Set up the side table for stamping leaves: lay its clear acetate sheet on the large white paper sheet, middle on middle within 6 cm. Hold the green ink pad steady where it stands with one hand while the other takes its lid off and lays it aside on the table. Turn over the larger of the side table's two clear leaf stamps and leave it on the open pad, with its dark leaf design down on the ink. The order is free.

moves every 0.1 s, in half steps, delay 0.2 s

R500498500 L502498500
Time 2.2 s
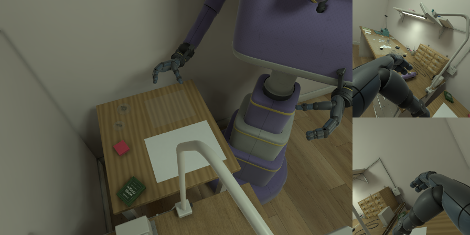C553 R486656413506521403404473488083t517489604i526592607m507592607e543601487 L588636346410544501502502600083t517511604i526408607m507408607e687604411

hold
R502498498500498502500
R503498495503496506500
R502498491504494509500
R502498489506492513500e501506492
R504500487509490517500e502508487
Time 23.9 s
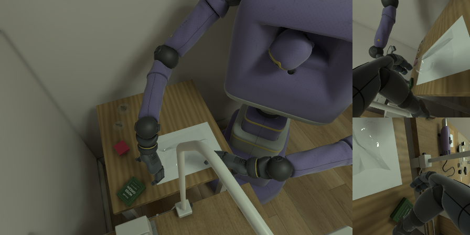C553 R465692334447584498562537431083t517489604i526592607m507592607e486632420 L529687332447584489572538442083t517511604i526408607m507408607e638641334

Re484530501 Le507528474
Re484530501 Le506528475
Re484530499 Le504528475
Re486532499 Le504530477
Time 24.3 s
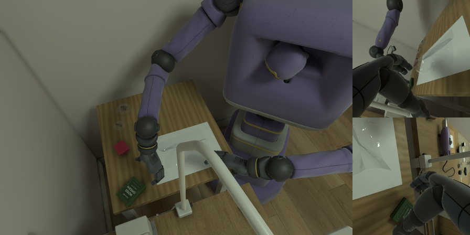C553 R465692334447585497563537432083t517489604i526592607m507592607e482639421 L529687332447584489572538442083t517511604i526408607m507408607e640646328

Re485532497 Le502532479
Re485530497 Le500532480
Re485530495 Le500532480
Re485530495 Le498534480
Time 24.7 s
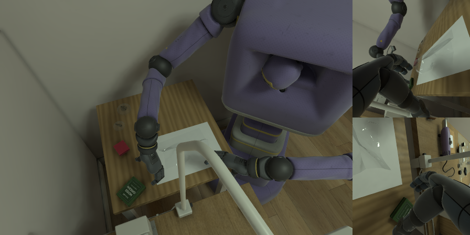C553 R465692334447585497563537432083t517489604i526592607m507592607e478646422 L529687332447584489572538442083t517511604i526408607m507408607e641653323

Re485532495 Le498534480
Re486530492 Le496534480
Re486530492 Le495534483
Re486530492 Le495534483
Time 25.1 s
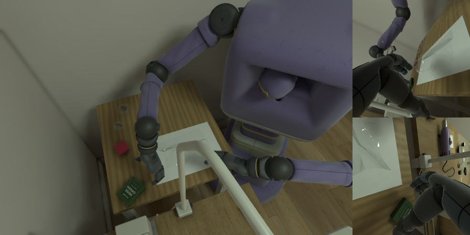C553 R465692334447585497563537432083t517489604i526592607m507592607e475652422 L529687332447584490572538442083t517511604i526408607m507408607e641661319

Re486530490 L502498502e492534481
R502498502e486530490 Le492534481
Re486530488 L502498502e490534481
Re486530488 Le490532481
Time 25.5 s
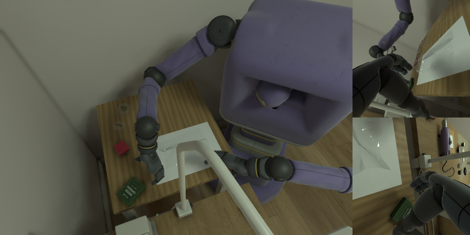C553 R464691334447584497563537432083t517489604i526592607m507592607e472659421 L529687332447584489572538442083t517511604i526408607m507408607e640668315

Re485530486 Le488534480
Re487528486 Le489530482
R502498502e490522488 Le489524486
Re492518491 Le492518487
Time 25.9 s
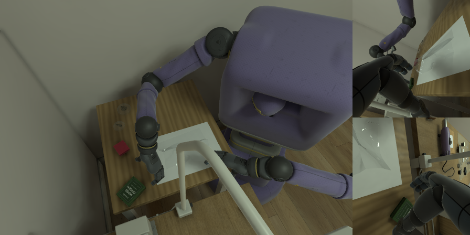C553 R464692334447585497563537432083t517489604i526592607m507592607e468665419 L529687331447584489572538442083t517511604i526408607m507408607e638676311

Re494516491 L502500502e492516491
Re496514491 Le495514493
hold
R502500502e497510492 Le495508495
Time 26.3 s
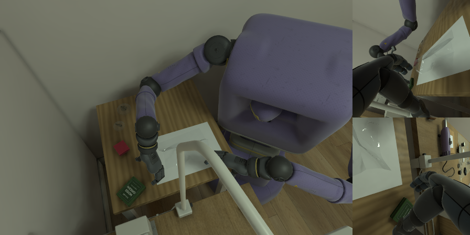C553 R465692334447585497563537432083t517489604i526592607m507592607e466669417 L529687331447584490572538442083t517511604i526408607m507408607e636680308

hold
hold
hold
L503500504
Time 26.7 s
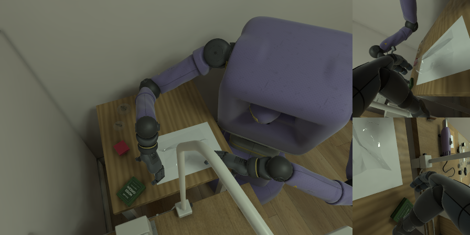C553 R465692334447585497563537432083t517489604i526592607m507592607e465671417 L529687331447584490572538442083t517511604i526408607m507408607e636682307

hold
hold
hold
R502494502e499504492 L502496502e497504494
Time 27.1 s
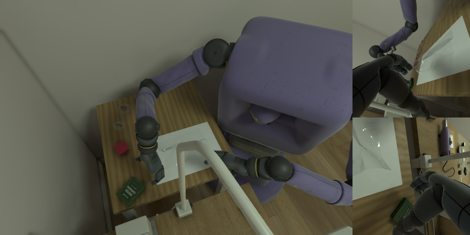C553 R464692334447585497563537432083t517489604i526592607m507592607e465671417 L529687332447584490572538442083t517511604i526408607m507408607e636682307

Re496510489 L502494502e492510491
Re494518487 Le490516488
Re491522485 Le487520484
Re489524484 L502498502e485524482
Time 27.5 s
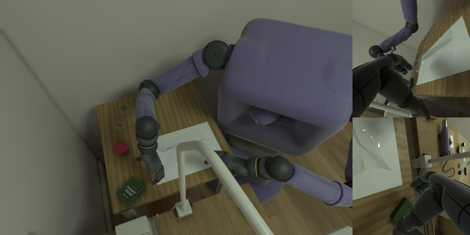C553 R464692334447585497563537432083t517489604i526592607m507592607e465672416 L529687332447584490572539442083t517511604i526408607m507408607e635683306

R502496500e489522484 Le485524482
R502498502e491518485 L502498502e487520486
R502498502e496512489 Le492512491
hold
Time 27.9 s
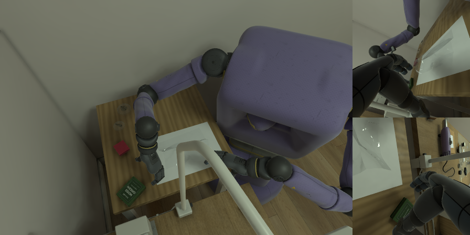C553 R464692334447585497563537432083t517489604i526592607m507592607e463676414 L529687332447584490572539442083t517511604i526408607m507408607e632688302

hold
hold
hold
hold
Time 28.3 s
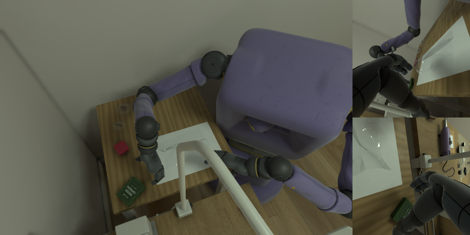C553 R464692334447584497563537432083t517489604i526592607m507592607e462678413 L529687332447584489572539442083t517511604i526408607m507408607e631690301

hold
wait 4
R495498495499500494500 L478502500491502504500
R486502488499498486500 L451508499483504507500
R474506480498496480500 L424514498475506509500
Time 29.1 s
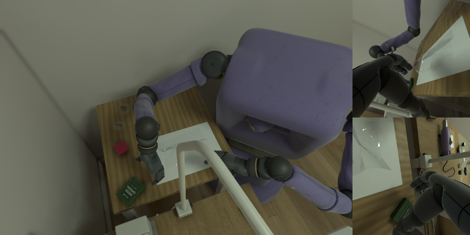C553 R464692334447585497563537432083t517489604i526592607m507592607e462678413 L529687332447584490572538442083t517511604i526408607m507408607e631690301

R469506475498494476500 L410520496470506512500
R469506473497494474500 L402520496466508514500
R469508475497494472500 L402520496466508514500
R467508476497494472500 L402520498466508514500e428466519
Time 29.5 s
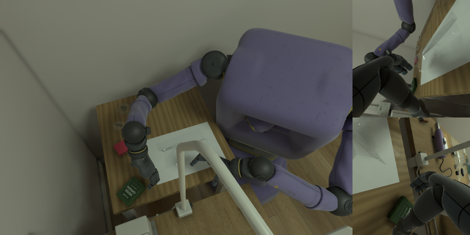C553 R459694330459591495569527433083t517489604i526592607m507592607e462678410 L514690331441578478567532433083t517511604i526408607m507408607e620688304

R467508474499494474500 L402520498466508514500e429442511
R469506473499494474500 L404520495468508514500e427424511
R473506476498494476500 L411518494470508512500e427430525
R481504483497496482500 L436510493477506510500e445456530
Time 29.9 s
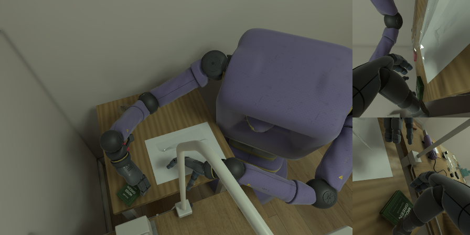C553 R452696324480598493576511436083t517489604i526592607m507592607e464678403 L491695329432564464560520423083t517511604i526408607m507408607e604680308

R488502490498498490500 L461504497485502507500e464476525
L486500499e482490511
hold
hold
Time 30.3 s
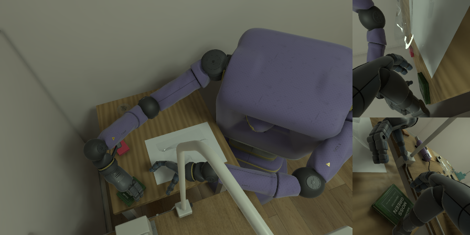C553 R448698320494599491579499438083t517489604i526592607m507592607e465675396 L477698328426552457555511418083t517511604i526408607m507408607e592670313

hold
hold
hold
L505500503
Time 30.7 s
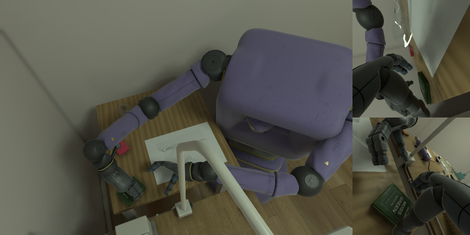C553 R448698320494599491579499439083t517489604i526592607m507592607e465675395 L475698328426551456556510417083t517511604i526408607m507408607e592670314

L505500505
hold
hold
hold
R504518501
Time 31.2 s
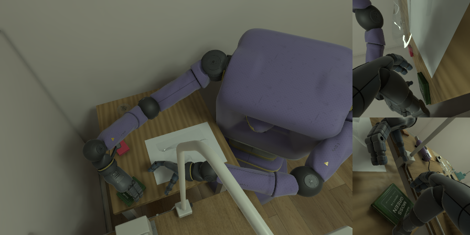C553 R448698320494599491579499438083t517489604i526592607m507592607e465675396 L475699328426551456556510417083t517511604i526408607m507408607e592670314

R506536501
R506534501
R504520501500500500500
R504508501
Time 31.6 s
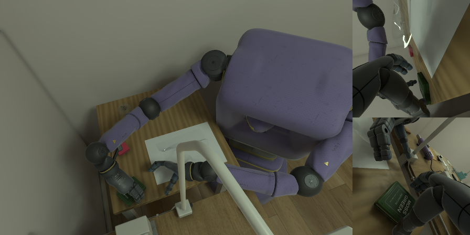C553 R448702320494599491579499438083t517489604i526592607m507592607e465677396 L475699328426551456556510417083t517511604i526408607m507408607e592670314

hold
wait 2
R502498502
R502502502
R502506502
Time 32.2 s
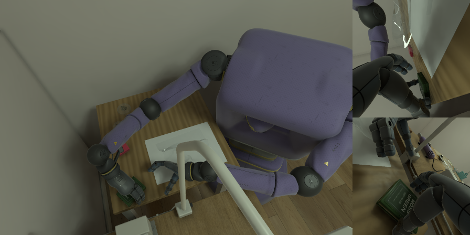C553 R448705320494599491579499439083t517489604i526592607m507592607e466678397 L475699328426551456556510417083t517511604i526408607m507408607e592670314

R502508502
R502508502
R502506502
R502496502
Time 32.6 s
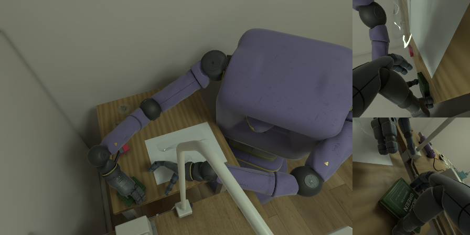C553 R448708320494599491579499438083t517489604i526592606m507592606e466679397 L475699328426551456556510417083t517511604i526408607m507408607e592670314

hold
hold
hold
hold
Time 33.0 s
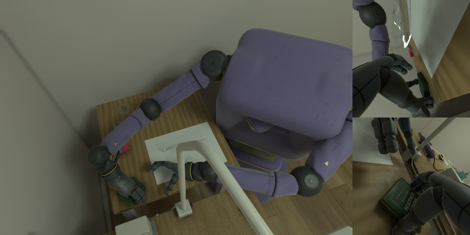C553 R448708320495599491579499439083t517489604i526592606m507592606e466679397 L475699328426551456556510417083t517511604i526408607m507408607e592670314

hold
Rt500504501i500495500m500495500
Rt500505501
Rt500509501i500495500m500495500
Rt500507501i500494500m500494500
Rt500506500i500494500m500494500
Rt500505500i500494500m500494500
Rt500505500i500494500m500494500
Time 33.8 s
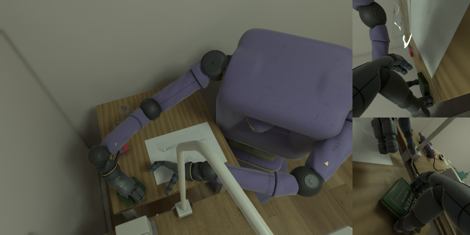C553 R448707320494599491579499438074t517497605i526587606m507587606e466679397 L475699328426551456556510417083t517511604i526408607m507408607e592670314

Rt500506500i500494500m500494500
Rt500502500i500499500m500494500
Rt500502500i500499500m500499500
Rt500507501i500496501m500497501
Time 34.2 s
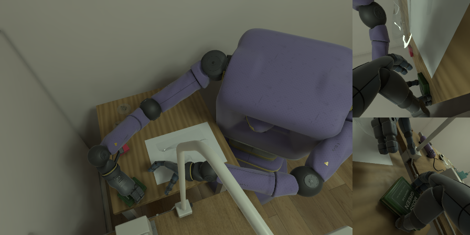C553 R448707320494599491579499438066t517500605i526582606m507582606e466679397 L475699328426551456556510417083t517511604i526408607m507408607e592670314

Rt500513501i500492501m500496501
Rt501516500i500490500m500494500
hold
Rt501514500i500489500
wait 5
R509498502500506500500
R517498503500512500500
R525498504500518500500
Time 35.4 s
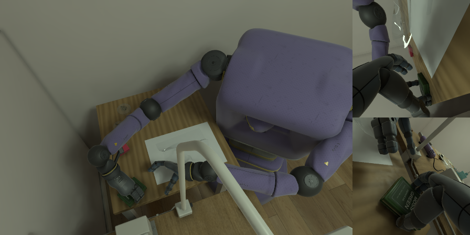C553 R448707320494599491579499438063t517502606i526581606m507581606e466679397 L475699328426551456556510417083t517511604i526408607m507408607e592670314

R529498505500524500500
R529498505500526500500
R529498505500524500500
R531498502500524500500
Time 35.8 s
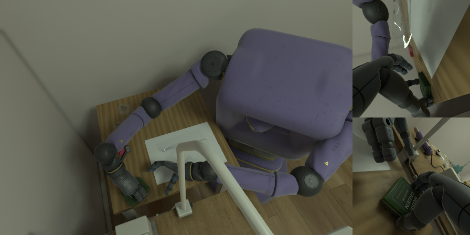C553 R452707320493599492570499429063t516502606i526581606m507581606e466682402 L475699328426551456556510417083t517511604i526408607m507408607e592670314

R527498503500522500500
R521498504500516500500
R515498503500510500500
R508498501500506500500
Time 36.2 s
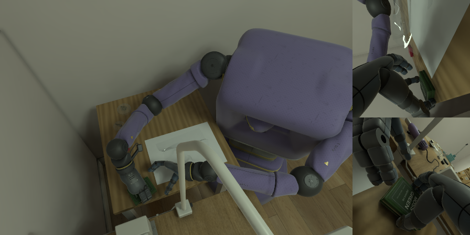C553 R458707321492599493556499417063t516502606i526581606m507581606e467685408 L475699328426551456556510417083t517511604i526408607m507408607e592670314

hold
Rt503514500i500490500
hold
L502498502
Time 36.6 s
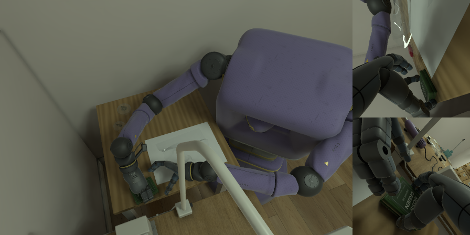C553 R459707321492599493552499415063t516502605i526580606m507581606e467686409 L475699328426551456556510417083t517511604i526408607m507408607e592670314

L498504500
L492512499
L486520501
L481524497
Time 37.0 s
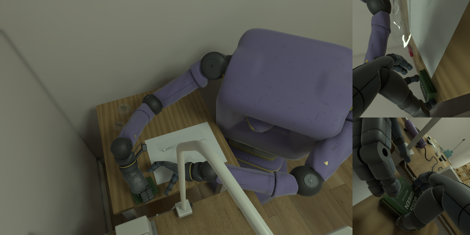C553 R459707321492599493552499415063t517502606i526580606m507580606e467686409 L475699328426551456556510418083t517511604i526408607m507408607e591670314

L483520495
L484510493
L491504494e486502521
L498500498e495512515
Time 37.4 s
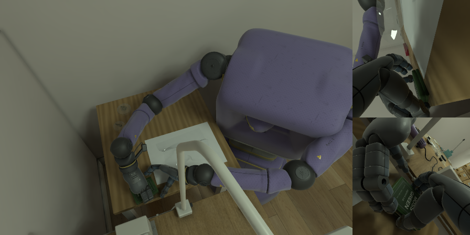C553 R459707321492599493552499415063t517502606i526580606m507580606e467686409 L470705327426551456556510417083t517511604i526408607m507408607e587668319

hold
L505496503
hold
hold
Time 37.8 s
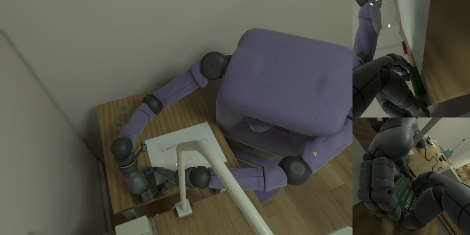C553 R459707321492599493552499415063t517502606i526580606m507580606e467686409 L468706326426551456556510417083t517511604i526408607m507408607e585668322

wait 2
L507494503
L509494502
L509494502
hold
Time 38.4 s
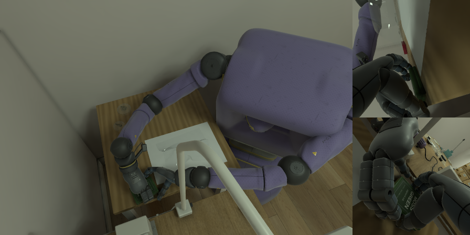C553 R459707321492599493552499415063t517502606i526580606m507580606e467686409 L468706326426551456556510417083t517511604i526408607m507408607e584668322

hold
Rt501519499i500487499m500493500 L505496505t500496501i500505500m500505500
Rt502533496i500477497m500488499 Le501510504
Rt504545490i500468494m500482499 L505498507i500505500m500505500
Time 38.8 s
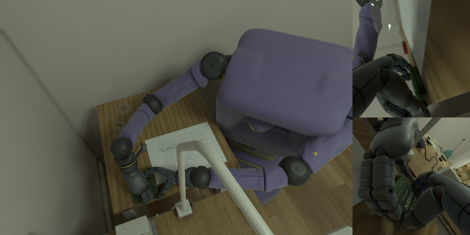C553 R459707321492599493552499415063t517502606i526580606m507580606e467686409 L468706325426551456556510418083t517511604i526408607m507408607e585668321

Rt504545489i500468493 L505498505t500493501i500505500m500505500
Rt504546488i500467492m500481498 Li500505500m500505500e499510506
Lt500494500i500505500m500505500
Lt500496500i500501500m500505500
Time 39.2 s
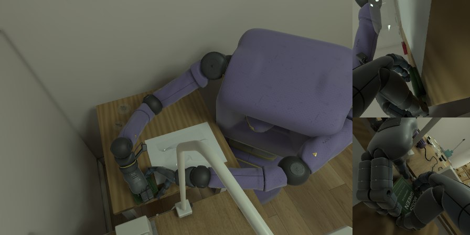C553 R459707321492599494552499415061t517503606i526580606m507580606e467686409 L468706326426551456556510417074t517504606i526415607m507415607e585669322

Lt500497500i500499500m500505500
R502500502 Lt500496500m500505500
Lt500496500
hold
Lt500496500
Lt500501500
Lt500486500i500511500m500506500
Lt501469496i500523498m500513500
Lt503456489i500533494m500518499
hold
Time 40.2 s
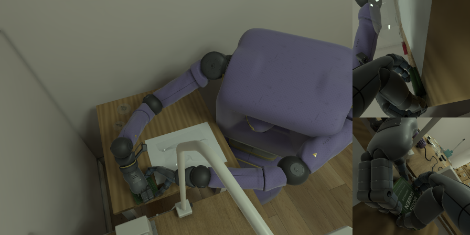C553 R459707321492599494552499415061t517503606i526580606m507580606e467686409 L468706326426551456556510418063t517496606i526418606m507418606e585670322

R502502502 Lt505457488i500533493m500519498
Lt505458488
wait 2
R502504502 L505492503
R502508502 L505490503
R502510502 L505488503
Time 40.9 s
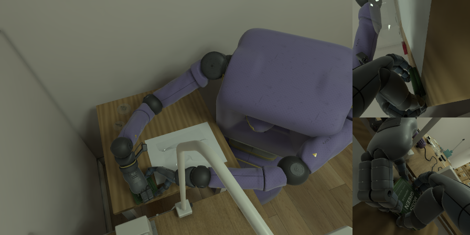C553 R459707321492599493552499415061t517503606i526580606m507580606e467686409 L468706326426551456556510418059t516493606i526419606m507419606e585670322

R502510502 L505486503
L505486503
R502512502 L505486503
hold
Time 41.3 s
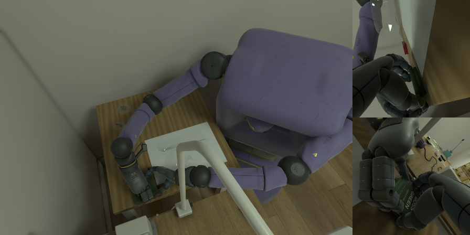C553 R459707321492599493552498415061t517503606i526580606m507580606e467686409 L468705326426551456556510418059t516493606i526419606m507419606e585670322

hold
R503510504 L505486505
L505484505
L505484503
